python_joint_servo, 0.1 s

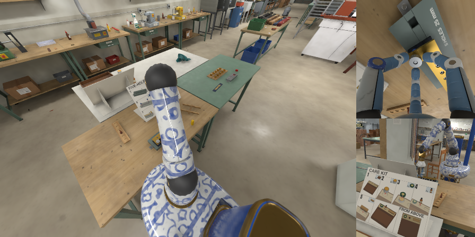R joints 28 33 -7 111 7 37 -156, 420 -244 72, 0 0 -100, -44 90 0, 30, tips 0 -23 147, 20 12 146, -20 11 146. Torso joints 589. Base. Camera -7 94 759, 44 -48 -76, -74 -68 0
arm.servo_j([0.496, 0.576, -0.123, 1.934, 0.114, 0.637, -2.721])
arm.gripper.move(0.030)
arm.move_thumb(0.000, -0.023, 0.147)
arm.move_index(0.020, 0.012, 0.146)
arm.move_middle(-0.020, 0.011, 0.146)
torso.move(0.589)
base.move(0.000, 0.000, 0.000)

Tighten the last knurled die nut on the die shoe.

arm.servo_j([0.500, 0.576, -0.120, 1.933, 0.112, 0.638, -2.732])
arm.move_index(0.020, 0.011, 0.146)
